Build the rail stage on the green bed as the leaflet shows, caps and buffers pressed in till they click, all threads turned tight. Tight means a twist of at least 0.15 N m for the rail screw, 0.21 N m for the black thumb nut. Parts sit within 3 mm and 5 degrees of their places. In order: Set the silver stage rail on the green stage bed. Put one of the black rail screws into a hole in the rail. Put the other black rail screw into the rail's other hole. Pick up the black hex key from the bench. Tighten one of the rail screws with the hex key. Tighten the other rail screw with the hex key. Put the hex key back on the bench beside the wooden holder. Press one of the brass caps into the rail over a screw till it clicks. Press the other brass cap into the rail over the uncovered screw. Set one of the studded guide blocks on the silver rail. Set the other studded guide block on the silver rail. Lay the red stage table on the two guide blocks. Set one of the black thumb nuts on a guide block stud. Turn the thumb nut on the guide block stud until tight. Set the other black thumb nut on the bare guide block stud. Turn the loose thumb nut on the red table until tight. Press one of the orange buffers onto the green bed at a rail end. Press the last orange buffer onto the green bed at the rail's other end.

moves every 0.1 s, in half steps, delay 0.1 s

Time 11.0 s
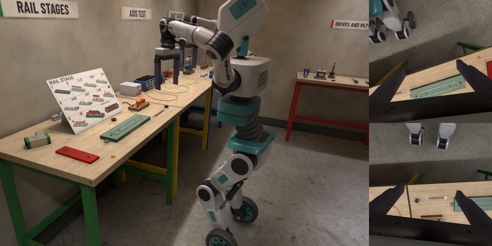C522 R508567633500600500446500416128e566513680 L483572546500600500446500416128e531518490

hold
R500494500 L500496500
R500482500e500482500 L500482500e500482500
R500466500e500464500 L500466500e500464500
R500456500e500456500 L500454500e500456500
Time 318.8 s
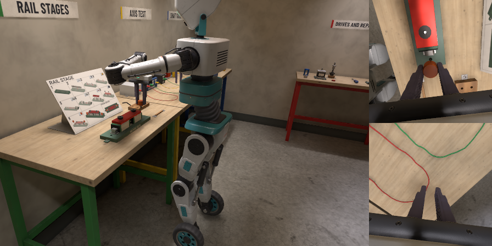C522 R494615743500600500598500522022e569542741 L441618614500600500407500536035e425559541

L500544500
L500540500
L500530500
L500522500
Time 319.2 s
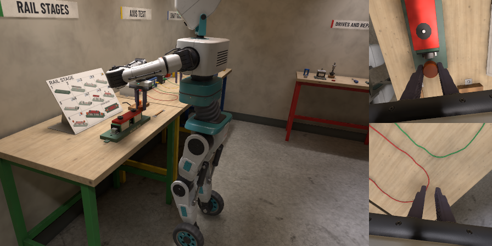C522 R494615743500600500598500522022e569542741 L441628614500600500407500536035e426563540

L500520500
L500520500
L500512500
hold
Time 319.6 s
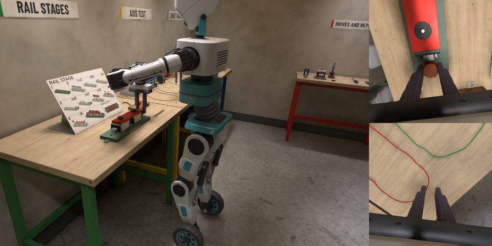C522 R494615743500600500598500522022e569542741 L441632614500600500407500536035e427566540

hold
L500510500
L500522500
L500532500
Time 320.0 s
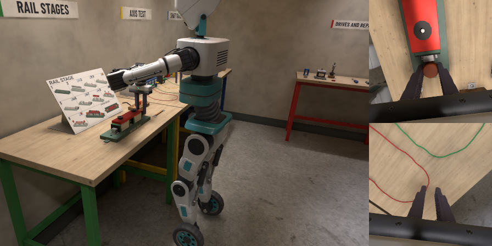C522 R494615743500600500598500522022e569542741 L441634614500600500407500536035e427566540

L500534500
L500534500
hold
L502534499
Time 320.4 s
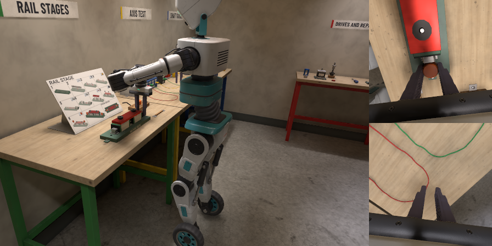C522 R494615743500600500598500522022e569541741 L441635614500600500407500536035e427567540

hold
L502530499
L502516499
L502500499
L502496499
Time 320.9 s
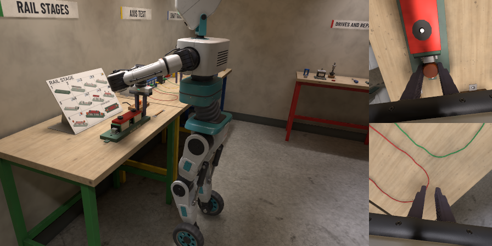C522 R494615743500600500598500522022e569542741 L441635614500600500407500536035e427567540

hold
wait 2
L500496500499500498516
hold
hold
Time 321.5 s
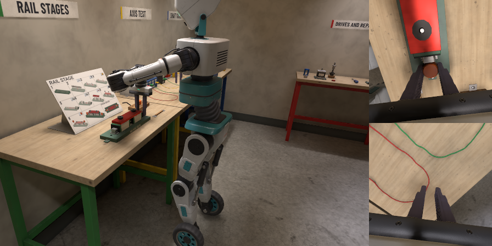C522 R494615743500600500598500522022e569542741 L441635614500600500407500536035e427567540

hold
hold
hold
L500498500500500500500
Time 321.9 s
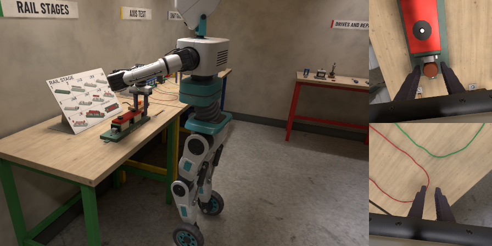C522 R494615743500600500598500522022e569542741 L441634614500600500407500536051e427567540

L500476500
L501454502e492474506
L496450517
L491458536
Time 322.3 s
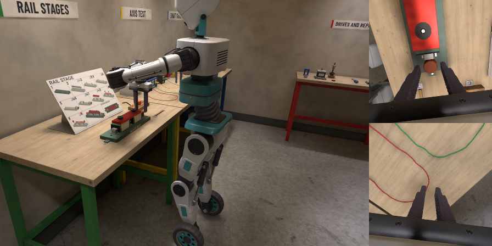C522 R494615743500600500598500522022e569541741 L441628614500600500407500536051e426564540

L485474563
L481486584
L479492594
L478494596
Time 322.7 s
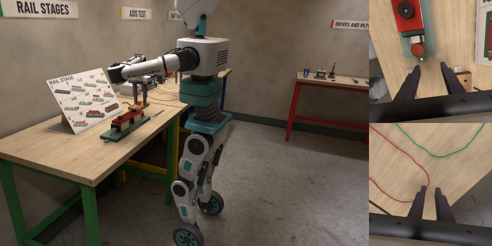C522 R494615743500600500598500522022e569541741 L437623629500600500407500536051e424562553

L476494597501502502500
L476494597
L476496597
L476498593
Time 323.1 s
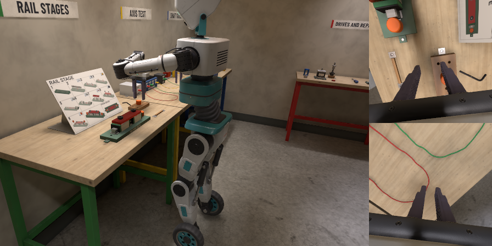C522 R494615743500600500598500522022e569541741 L433621648500600499407501537051e425560574

L481506573
L485516552
L490522528
L497520508
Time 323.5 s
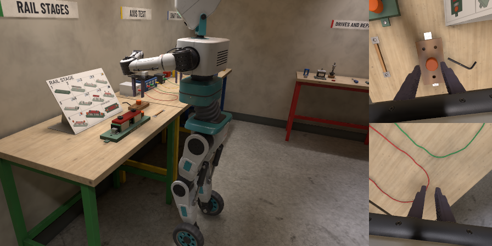C522 R494615743500600500598500522022e569541741 L429623665500600499407501537051e430559590

L498512501
hold
hold
hold
L502518499
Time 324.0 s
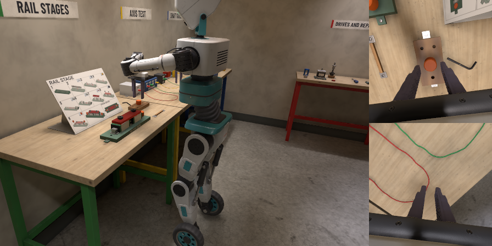C522 R494615743500600500598500522022e569541741 L429625666500600500407500537051e431560591

L502538499
L500546500
L498540501e503512503
L500524500
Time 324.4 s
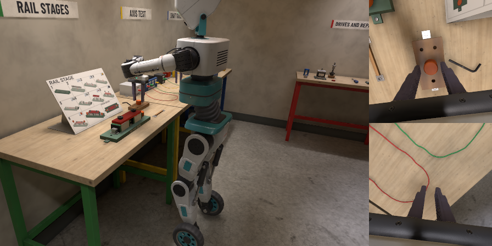C522 R494615743500600500598500522022e569541741 L429632666500600500407500537051e432564591

hold
hold
hold
L500500500500500500460
L500500500500500500460
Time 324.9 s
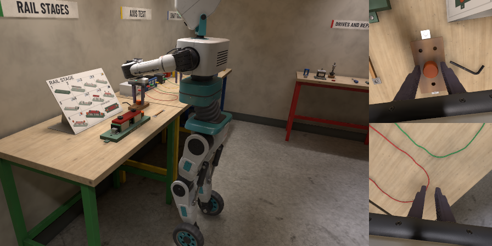C522 R494615743500600500598500522022e569542741 L429635666500600500407500537051e432564591

L500500500500500500460
L500500500500500500464
hold
hold
L500488500
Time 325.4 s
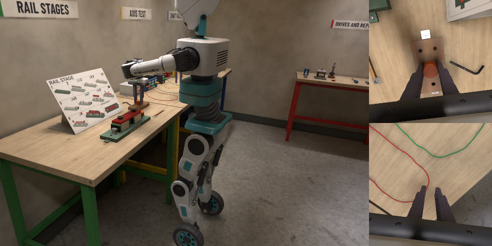C522 R494615743500600500598500522022e569542741 L429635666500600500407500537035e432564591

L500466500
L500444500
L500428500
L500422494
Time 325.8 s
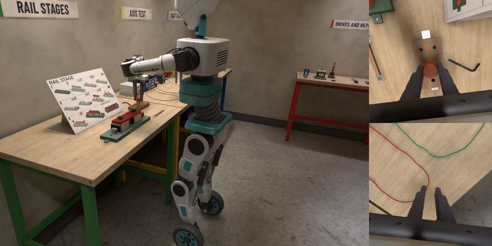C522 R494615743500600500598500522022e569542741 L429628666499600500407499537035e431561590

L497424484
L496436460
L492454430499500498500e472480434
L489472407
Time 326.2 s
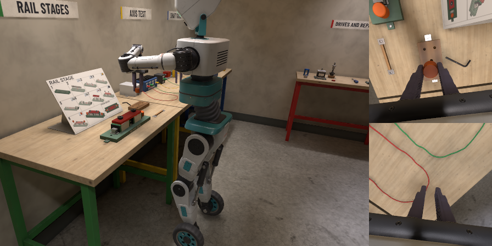C522 R494615743500600500598500522022e569542741 L428613663499600500407499537035e428555587

L489490396
L487500393
L487502393
L489502392
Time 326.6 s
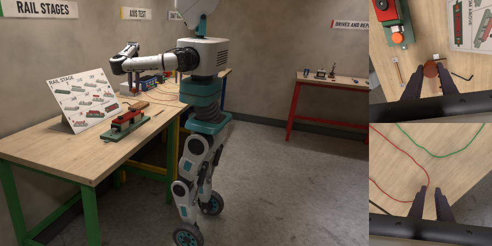C522 R494615743500600500598500522022e569542741 L426608642500600501407499537035e422554565

L489502392
L487502393
L487502393e522490393
L487500393
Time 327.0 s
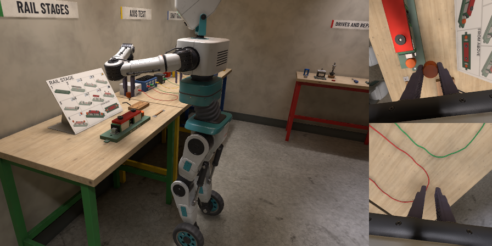C522 R494615743500600500598500522022e569542741 L423608616500600501407500537035e424555541

L488498394
L488500394
L487500393
L487500393
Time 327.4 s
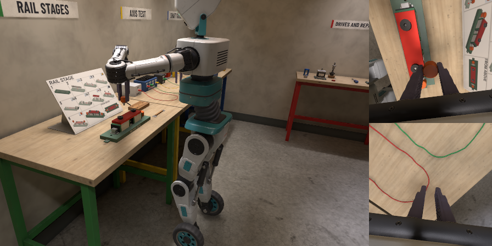C522 R494615743500600500598500522022e569542741 L420608595500600501407500537035e432552518

L488500394
L488500394
L488500394
L486504395500498500500
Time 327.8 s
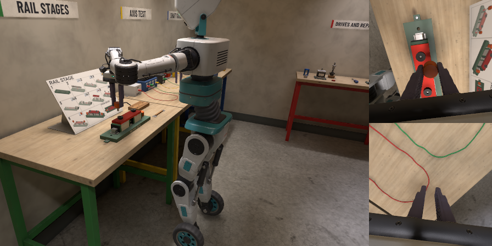C522 R494615743500600500598500522022e569542741 L417608568500600500407500537035e447548499

L487508397
L491522417
L494540450498500501500
L497544477
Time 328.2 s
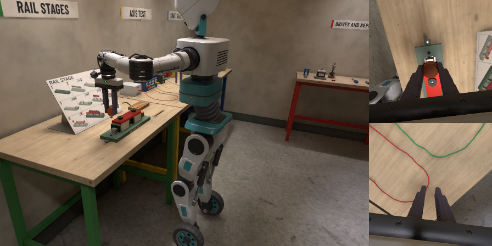C522 R494615743500600500598500522022e569542741 L414611547500600501407500536035e462542489

L500534494
L500518500
hold
hold
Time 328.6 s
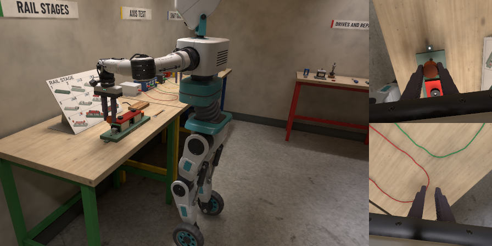C522 R494615743500600500598500522022e569542741 L414618544500600500407500536035e463541488

hold
L500500500
L500504500
L500520500
L499536503
L499542503
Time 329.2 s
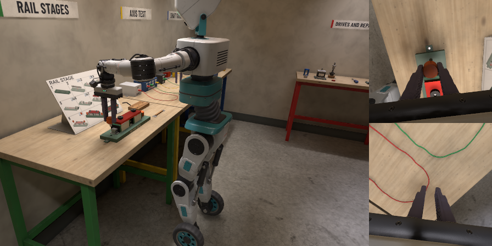C522 R494615743500600500598500522022e569542741 L414620544500600500407500536035e463542488

L498538501
L500530500
L501524502
L500520500
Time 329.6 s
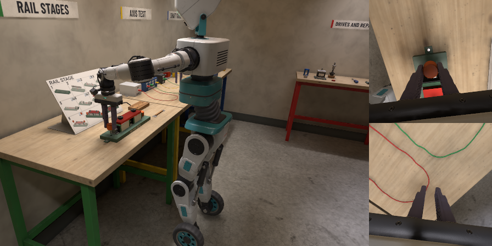C522 R494615743500600500598500522022e569542741 L414628544500600500407500536035e461543489

L500518500
L500510500
hold
hold
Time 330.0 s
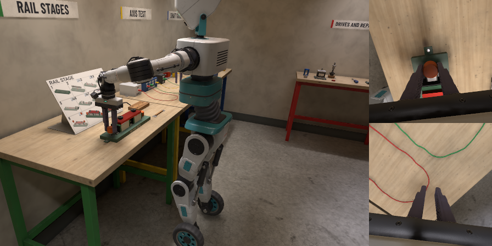C522 R494615743500600500598500522022e569542741 L413632544500600500407500537035e461544490

L500512500
L500524500
L500532500
L500534500
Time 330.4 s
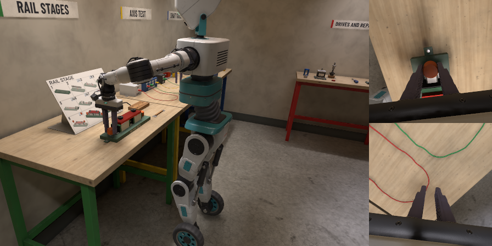C522 R494615743500600500598500522022e569542741 L414635544500600500407500536035e460544490

L502536499
hold
L500534500
hold
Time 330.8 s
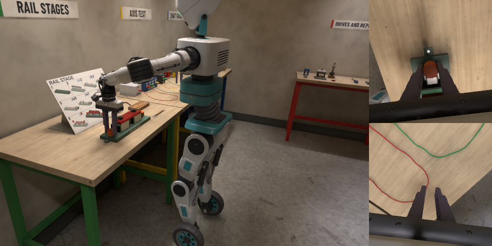C522 R495615743500600500598500522022e569541741 L414635544499600500407499536035e460545490

L500532500
L500516500
L500502500
L500498500
hold
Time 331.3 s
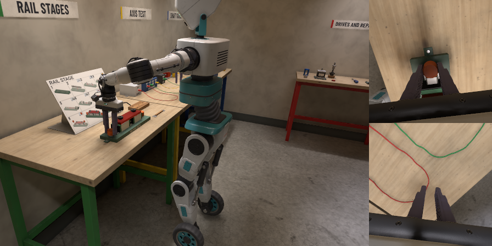C522 R494615743500600500598500522022e569542741 L414635544499600500407500536035e460545490

hold
hold
L500498500499500498516
hold
hold
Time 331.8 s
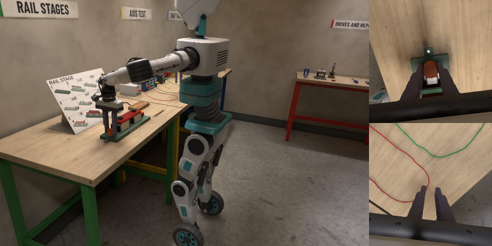C522 R494615743500600500598500522022e569542741 L414635544499600500407500536035e460544490

hold
hold
hold
L500488500
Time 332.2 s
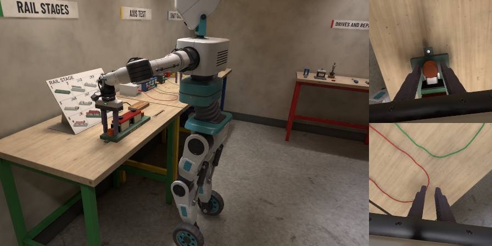C522 R494615743500600500598500522022e569542741 L413635544500600500407500536051e460544490

L500466500
L498452496500500500540
L496448486
L492448475
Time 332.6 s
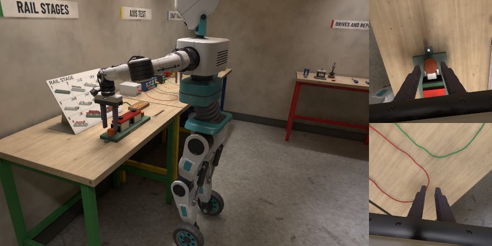C522 R494615743500600500598500522022e569542741 L413627543500600500407500536051e461543489

L489452468
L487456464e521492487
L486456462e518494492
L487458464e518496490
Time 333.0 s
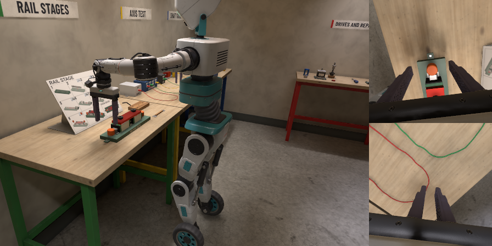C522 R494615743500600500598500522022e569542741 L411618537500600500407500536091e466540487

L488460466500500500500
L490470476
L495488489
hold
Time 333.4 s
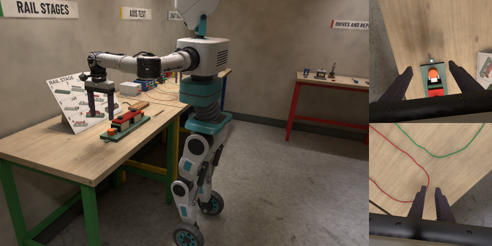C522 R494615743500600500598500522022e569542741 L408609530500600500407500536091e469539486

hold
hold
hold
L500500500
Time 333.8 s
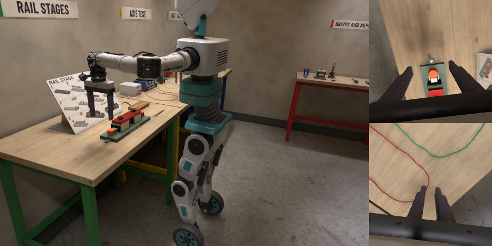C522 R494615743500600500598500522022e569542741 L408609530500600500407500536091e469539486

hold
hold
hold
hold
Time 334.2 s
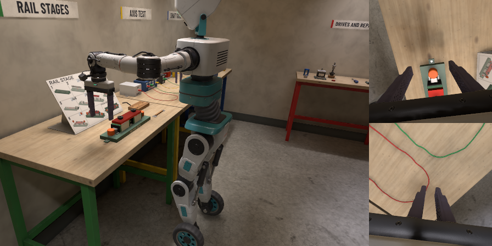C522 R494615743500600500598500522022e569542741 L408609530500600500407500536091e469539486

done
